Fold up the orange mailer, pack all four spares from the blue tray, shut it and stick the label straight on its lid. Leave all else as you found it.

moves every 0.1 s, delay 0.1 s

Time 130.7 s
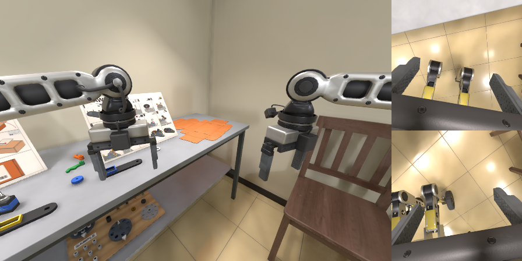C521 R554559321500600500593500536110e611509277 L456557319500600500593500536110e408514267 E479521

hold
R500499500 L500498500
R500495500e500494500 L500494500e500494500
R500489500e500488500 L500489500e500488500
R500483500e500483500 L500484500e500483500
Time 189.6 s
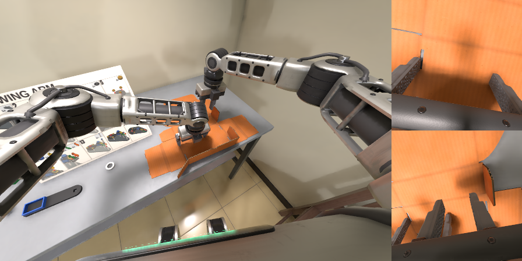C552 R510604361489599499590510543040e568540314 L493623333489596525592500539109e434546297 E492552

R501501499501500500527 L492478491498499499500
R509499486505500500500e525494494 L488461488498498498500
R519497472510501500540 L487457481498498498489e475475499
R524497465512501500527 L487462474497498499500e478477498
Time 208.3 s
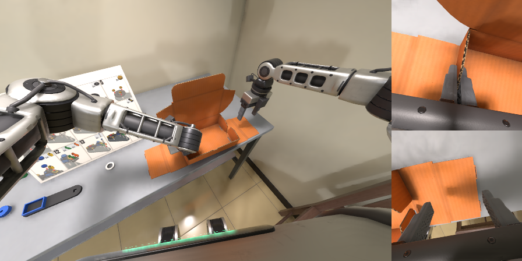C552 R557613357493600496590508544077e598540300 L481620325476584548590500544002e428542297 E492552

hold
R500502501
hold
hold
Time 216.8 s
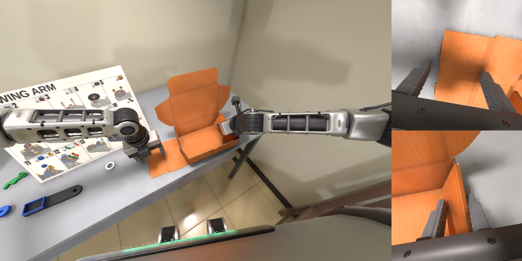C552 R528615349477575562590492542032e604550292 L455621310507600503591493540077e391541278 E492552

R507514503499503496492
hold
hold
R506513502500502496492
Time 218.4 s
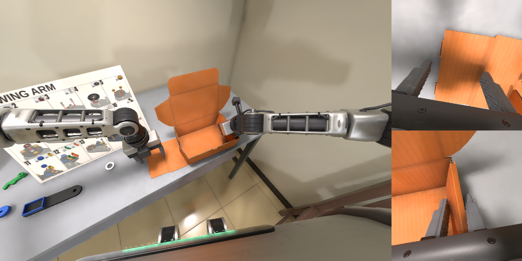C552 R529616349478575562591492542024e604550291 L455621309506600503591493540077e391541277 E492552

R503503501500502497500
hold
R503502501500501497492
R502502501
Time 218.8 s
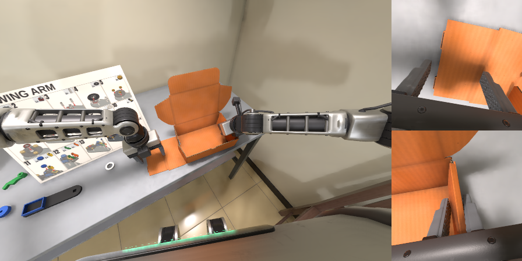C552 R529616349480576562591491540020e604550291 L455620309506600503591493540077e391541277 E492552

R502502501500501498492
hold
hold
R501501501500500498494
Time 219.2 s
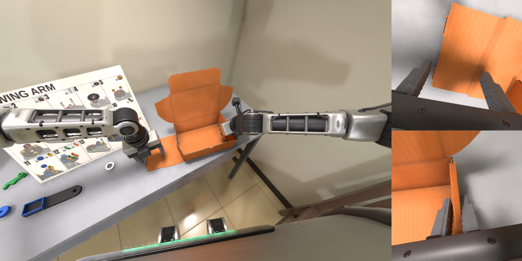C552 R529617349480576562591491540014e604550291 L455621309506600503591493540077e391541277 E492552

R501501501500500498494
R501504501
R501506501
R501509500500500498495
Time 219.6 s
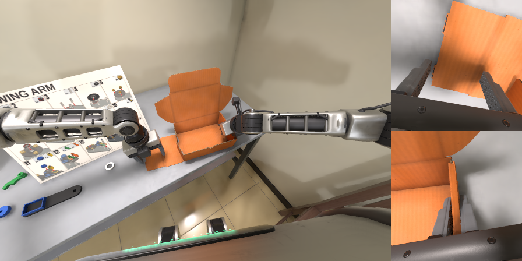C552 R530617349480576562591491540012e604550291 L455621309506600503591493540077e391541277 E492552

R501512500
R501515500
R501518500500501498500
R501520500
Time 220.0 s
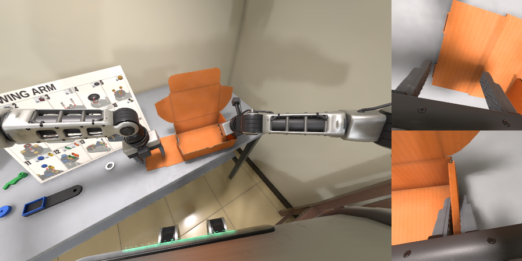C552 R530617350480575562591491540011e604551292 L455621309506600503591493540077e391541278 E492552

R501520500499500497510
R501520500498500497505
hold
R500517501
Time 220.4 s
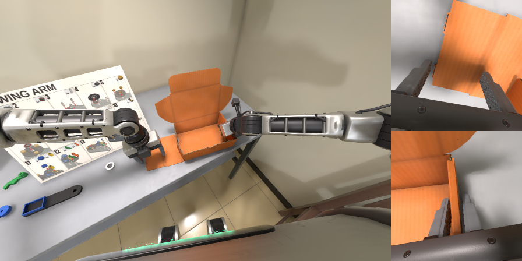C552 R530619350480576561591491541017e604551292 L455621309506600503591493540077e391541278 E492552

R500518501502501499500
R500518501
R500519501
hold
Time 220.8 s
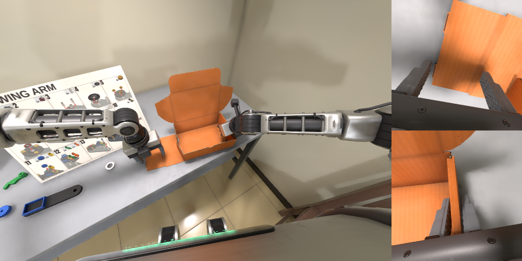C552 R530619350481578560591491541016e603551293 L455621310506600503591493540077e391541278 E492552

R500519502
hold
hold
hold
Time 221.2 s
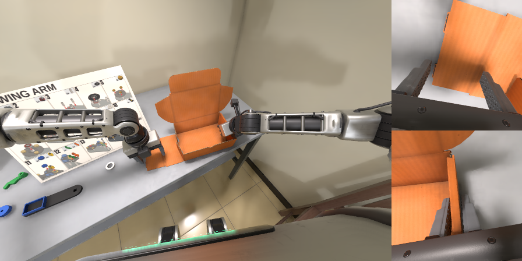C552 R530620350481578560591491541016e603551293 L455621310506600503591493540077e391541278 E492552

hold
hold
hold
R500510502504501500484
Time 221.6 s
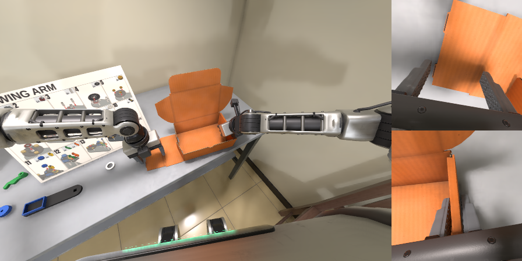C552 R530620349481578559591491541016e603551293 L455621310506600503591493540077e391541278 E492552

R500503502
R500502502
hold
hold
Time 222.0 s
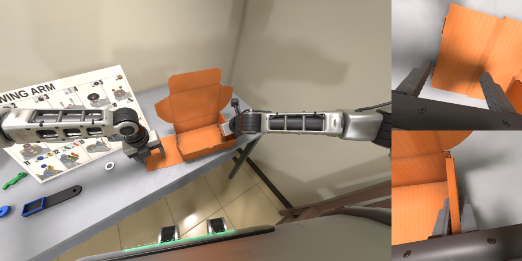C552 R529619348481578559591492541011e603551292 L455620309506600503591493540077e391541277 E492552

hold
hold
R502505503
R502508503
R502511503
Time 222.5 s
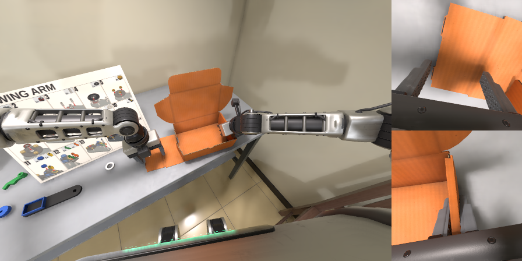C552 R529619349480578560591493540011e604551292 L455620309506600503591493540077e391541277 E492552

R502514502
R502516502
R502518502
R502519502
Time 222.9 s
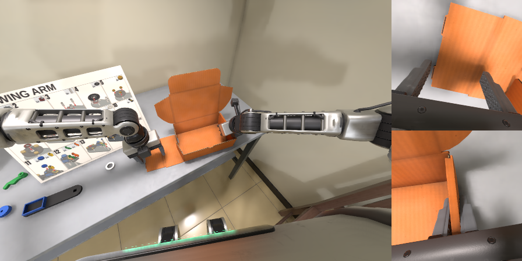C552 R529620349480579558591493540011e603551293 L455621309506600503591493540077e391541278 E492552

R502521502
R502521502505500498510
R502521502505500498505
hold
